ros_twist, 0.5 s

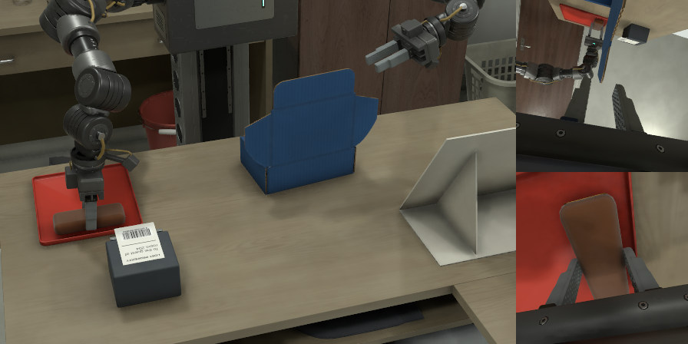R 630 -489 27, -1 -10 -99, 100 -6 0, 54. L 641 142 271, 4 -95 -31, 100 5 0, 30. Base. Camera 2052 -632 1045, -79 28 -55, 34 94 0

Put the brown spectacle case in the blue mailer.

right_twist: {linear: {x: 0.000, y: 0.000, z: 0.078}, angular: {x: 0.00, y: 0.00, z: 0.00}}
right_gripper: {position: 0.051}
left_twist: {linear: {x: 0.000, y: 0.000, z: 0.000}, angular: {x: 0.00, y: 0.00, z: 0.00}}
left_gripper: {position: 0.030}
cmd_vel: {linear: {x: 0.000, y: 0.000}, angular: {z: 0.000}}
